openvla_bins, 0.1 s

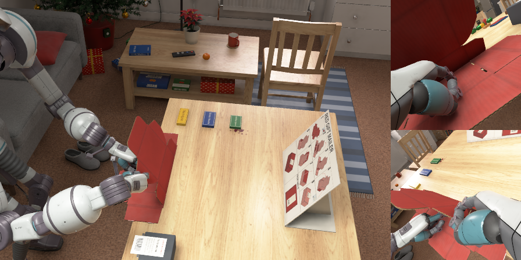R -263 185 1696, -50 2 87, 87 8 49, 0, tips 44 96 117, 40 137 149, 7 50 80. L -249 194 1947, 32 79 52, -91 11 39, 0, tips 44 -96 117, 40 -138 149, 7 -50 80. Base. Camera 2161, 2 -76 -64

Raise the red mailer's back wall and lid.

121 132 132 128 128 128 0 128 128 128 128 128 128 128 128 128 128 128 128 128 128 128 0 128 128 128 128 128 128 128 128 128 128 128 128
